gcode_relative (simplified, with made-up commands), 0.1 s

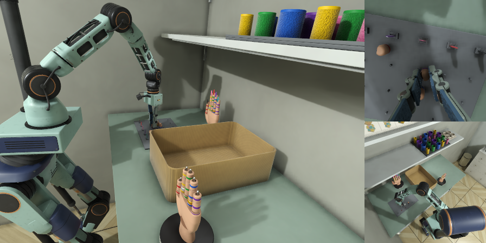R 428 330 39, 0 -1 -100, -59 81 -1, 17. Base. Camera 377 -792 531, 18 90 -39, 98 -17 6

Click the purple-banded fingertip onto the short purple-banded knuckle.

G91 G1 X1.2 Y-2.9 Z11.0 A0.0 B0.0 C0.0 S0.0
